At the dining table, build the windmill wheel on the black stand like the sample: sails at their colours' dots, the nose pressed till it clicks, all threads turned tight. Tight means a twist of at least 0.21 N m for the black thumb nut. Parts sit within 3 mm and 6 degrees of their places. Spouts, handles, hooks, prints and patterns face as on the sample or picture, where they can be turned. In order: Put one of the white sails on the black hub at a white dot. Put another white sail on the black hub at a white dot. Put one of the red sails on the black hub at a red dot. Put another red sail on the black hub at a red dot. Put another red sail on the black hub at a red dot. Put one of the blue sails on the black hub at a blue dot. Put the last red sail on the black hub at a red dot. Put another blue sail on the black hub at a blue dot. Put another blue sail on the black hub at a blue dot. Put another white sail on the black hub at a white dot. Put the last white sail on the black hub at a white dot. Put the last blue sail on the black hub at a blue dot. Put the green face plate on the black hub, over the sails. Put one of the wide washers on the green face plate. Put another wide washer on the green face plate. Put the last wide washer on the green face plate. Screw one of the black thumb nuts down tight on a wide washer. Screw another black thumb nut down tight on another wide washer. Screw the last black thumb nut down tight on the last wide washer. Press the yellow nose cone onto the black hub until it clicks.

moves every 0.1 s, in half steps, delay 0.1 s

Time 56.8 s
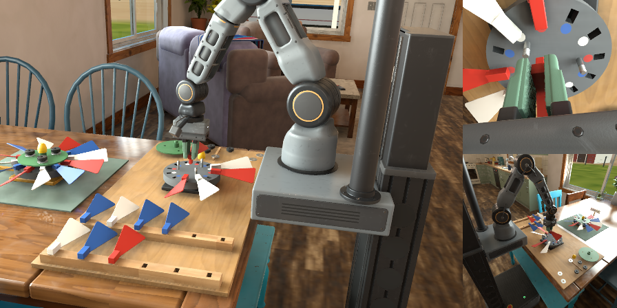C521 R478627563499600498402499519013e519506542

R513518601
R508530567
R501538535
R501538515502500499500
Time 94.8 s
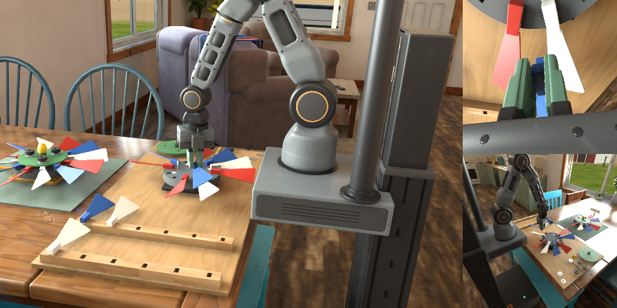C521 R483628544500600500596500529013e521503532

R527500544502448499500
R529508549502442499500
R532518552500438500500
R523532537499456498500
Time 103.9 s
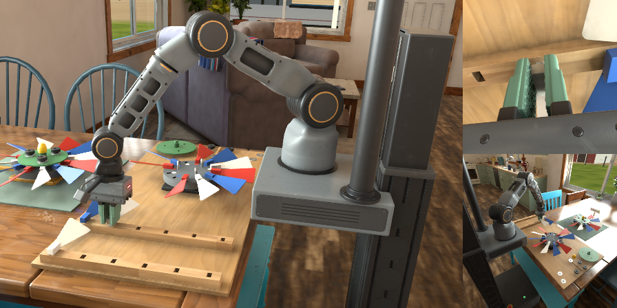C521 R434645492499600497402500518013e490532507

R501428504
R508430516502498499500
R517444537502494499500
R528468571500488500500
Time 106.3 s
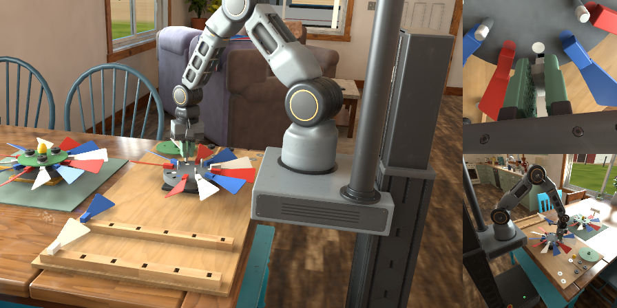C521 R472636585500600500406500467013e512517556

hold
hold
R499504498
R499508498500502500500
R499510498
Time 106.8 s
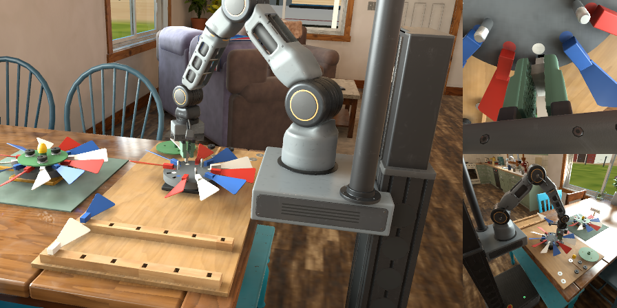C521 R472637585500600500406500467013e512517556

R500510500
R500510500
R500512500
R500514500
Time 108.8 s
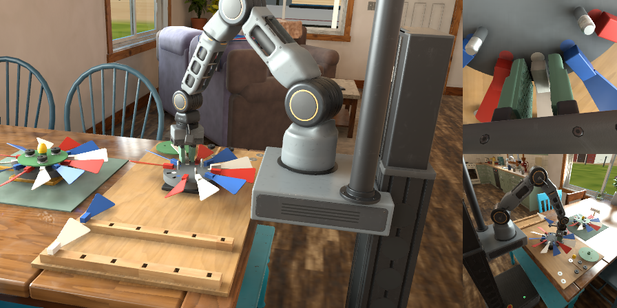C521 R472640585500600500405500468020e510519557

R493456485500502500510
R478470455499506498500
R461488422499508498500
R449498399500512500500
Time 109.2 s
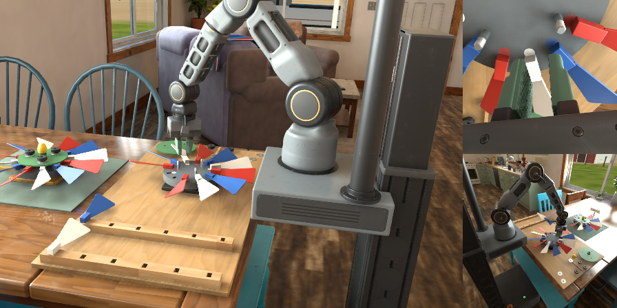C521 R469632578500600500405500470025e512514552

R445500388498514501500
R443502382498514501500
R441502381498514501500
R441500381498514501500
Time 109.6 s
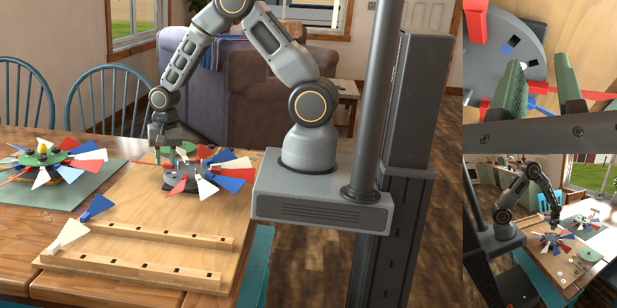C521 R456632551500600500402500481030e505515537

R441500381496514501500
R441500381496514499500
R441500381497514499500
R442500383498514501500
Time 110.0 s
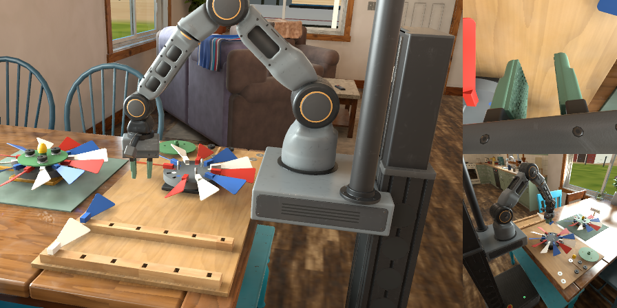C521 R445632529501600499401501490030e500517528

R441500381498514501500
R441500381498514501500
R441500381498514501500
R442500383496514501500
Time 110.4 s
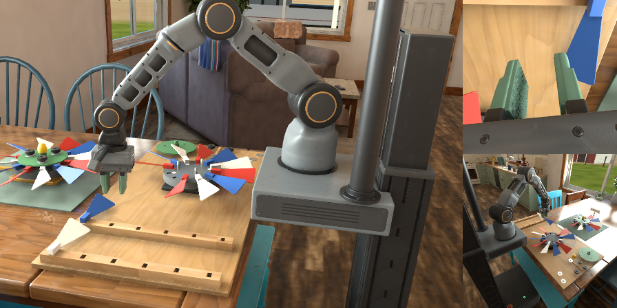C521 R431632501501600499400501502030e493526512

R442500383496514501500
R442500383498514501500
R442502384498514501500
R446510389498512501500
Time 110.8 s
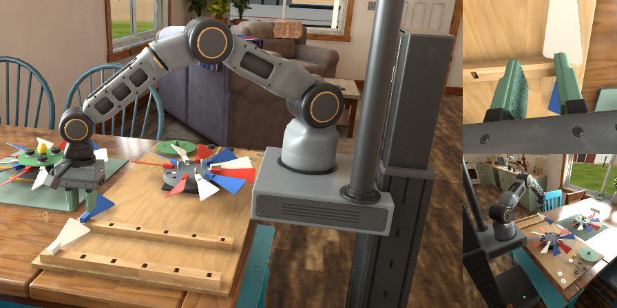C521 R420632479500600498401501511030e489536503

R450522403498512501500
R464538432
R482548466499504503500
R492540490
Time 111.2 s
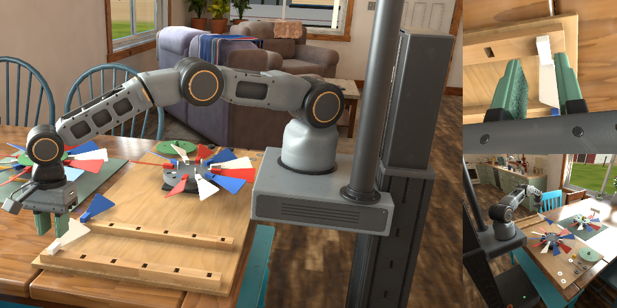C521 R411638461500600497402501518030e485557493

R497524497
hold
hold
R499500503
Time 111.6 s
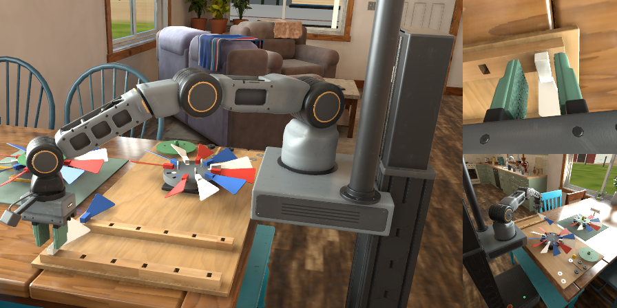C521 R410642460499600497402500518030e484563492

hold
R501502502
R500510500
R498518501499502498500
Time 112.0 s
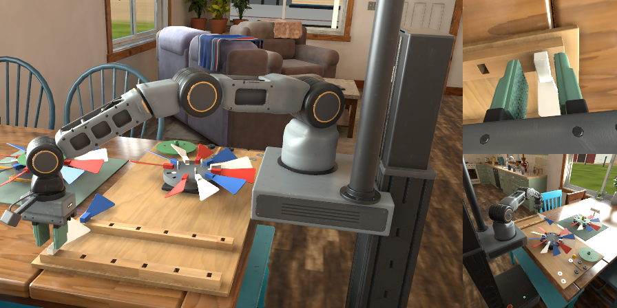C521 R410643461499600497402500518030e484563493

R498524501
R498520501500502500470
R500512500
hold
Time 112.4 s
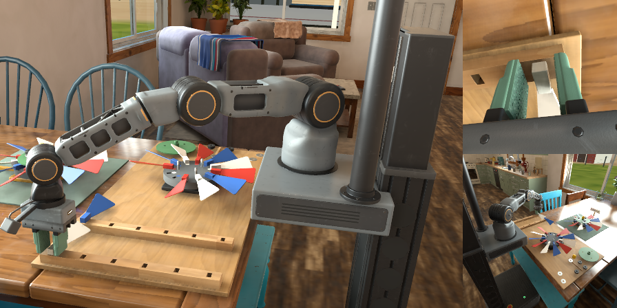C521 R410647461500600497402500520030e484567493

R500502500
hold
hold
R500500500
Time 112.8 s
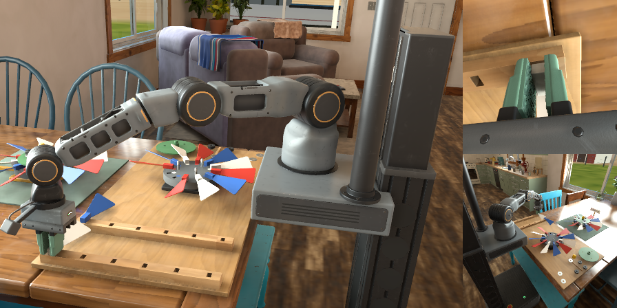C521 R410647460500600497402500520013e484568493

R500496500
R500490500
R500478500
R500464500
R501444502
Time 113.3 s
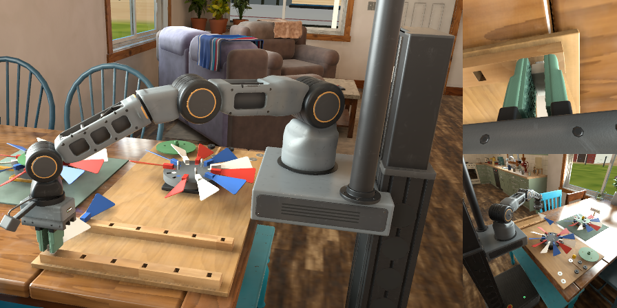C521 R410644460500600497402500520013e484566493

R503430503500498500500
R508428516500490500500
R518442536500478500500
R534468569502460499500
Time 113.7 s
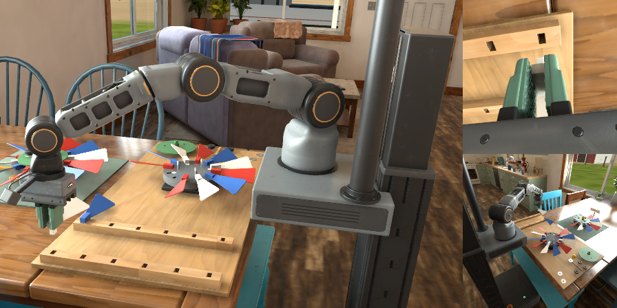C521 R411631463499600497401500514013e485554494

R547488596502444499500
R555498614502436499500
R558500617502434499500
R561502619504432499500
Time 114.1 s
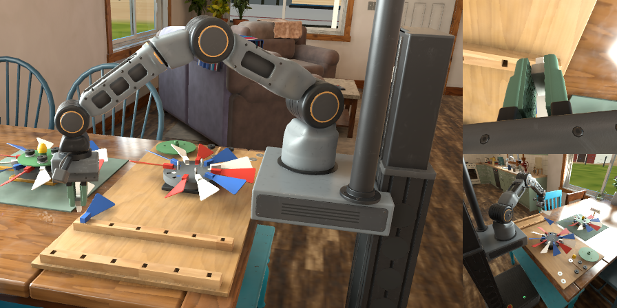C521 R421628483500600497404500474013e490535503

R559502619504430499500
R558502617502430499500
R559502619502430499500
R559500619503432501500
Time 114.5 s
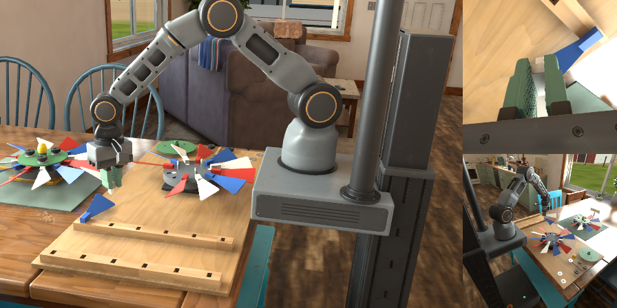C521 R436628512501600498434500425013e497520518

R559500619503432501500
R557500618503430501500
R557502618502430499500
R557502618502432499500
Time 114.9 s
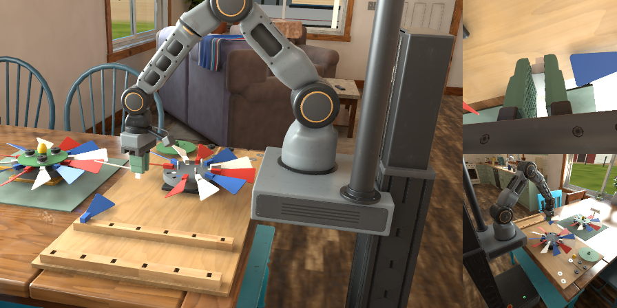C521 R447628533501600499473499404013e502515527

R557502618503432501500
R554506611503436501500
R547514596502444499500
R530530564502464499500
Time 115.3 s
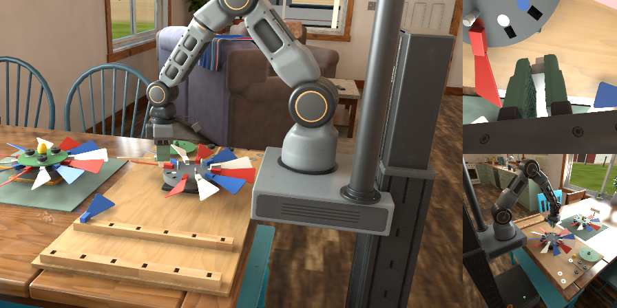C521 R459629557500600500520500402013e508512538

R513542532502482499500
R502536512
R499524504
R500510500
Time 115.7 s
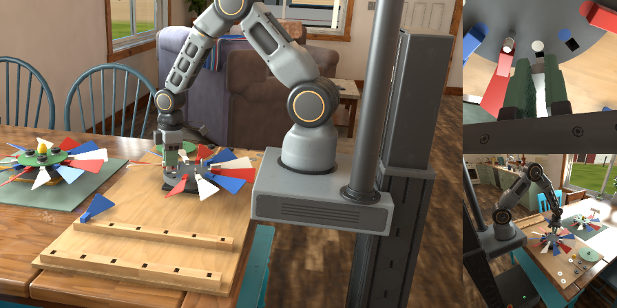C521 R462636564500600500533500405013e507515544

hold
hold
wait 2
R500502500500498500500
R501506502
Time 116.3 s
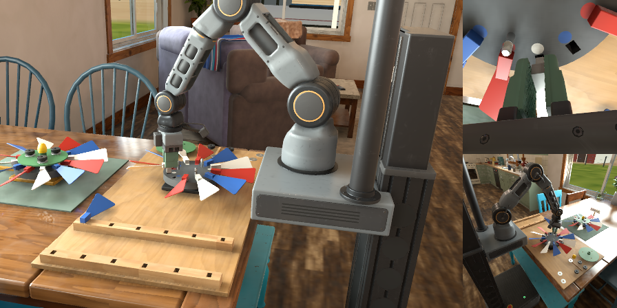C521 R462636563500600500532500405013e506516544

R499510503
R498510501
R500512500
R500514500
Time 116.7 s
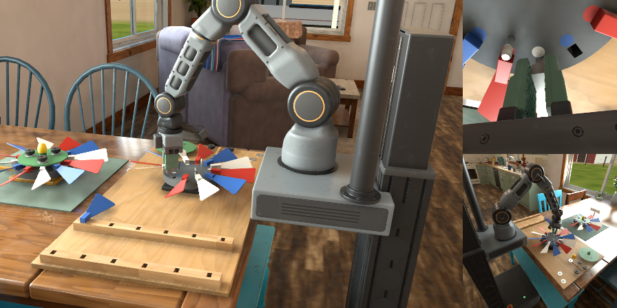C521 R462638564500600500533500406013e505517545

R500514500
R500514500
R500514500
R498514501
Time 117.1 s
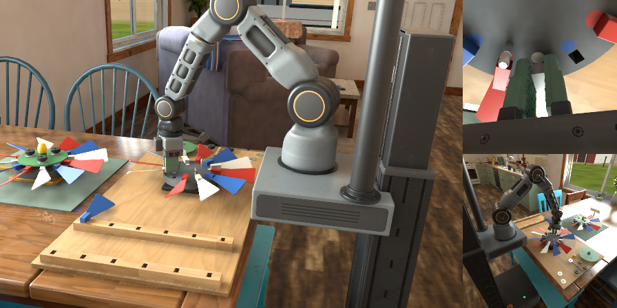C521 R462641563500600500533500406013e504518545

R498512501
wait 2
R500504500
R500502500501500502510
R500500500501500502507
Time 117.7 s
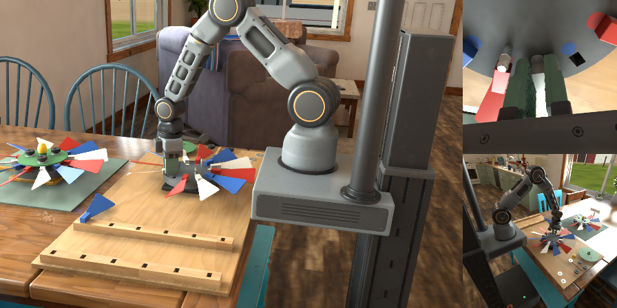C521 R462641563500600500533500406013e503519546

hold
hold
hold
hold
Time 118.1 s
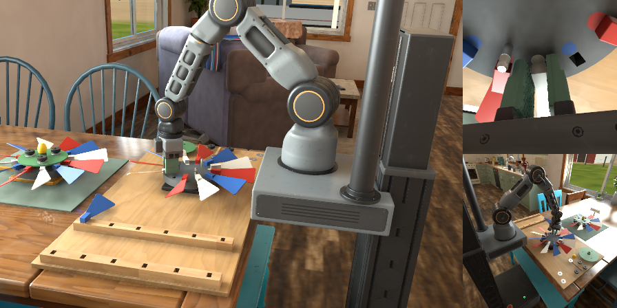C521 R462641564500600500533501406020e503519546

R500498500
R500486500
R500472500
R496460495500504500500
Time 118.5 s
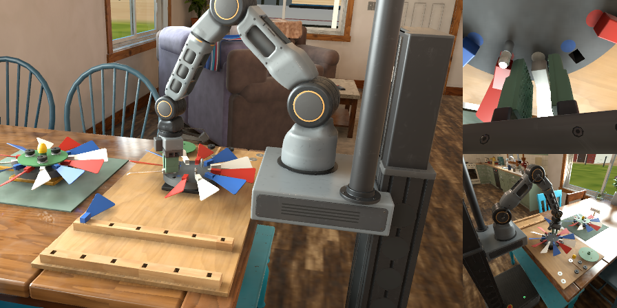C521 R462639564500600500533501406020e504518545

R491456486499512498510
R471470459499536498500
R453488429500562500500
R438500405497582499500
